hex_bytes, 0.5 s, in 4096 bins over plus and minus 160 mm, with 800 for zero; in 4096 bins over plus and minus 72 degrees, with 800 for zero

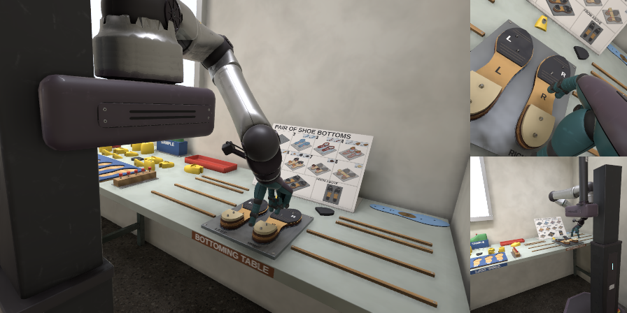R 98 301 640, -8 100 2, 59 3 81, 96, tips 16 -12 123, 24 105 124, 6 106 126, -10 40 66, -22 39 59. Base. Camera 378, 2 23 97, 100 -7 0

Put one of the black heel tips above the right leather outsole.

711C7E7877F67D46B84947F88E780D7FD7288127FF712802800800800800800800800800800
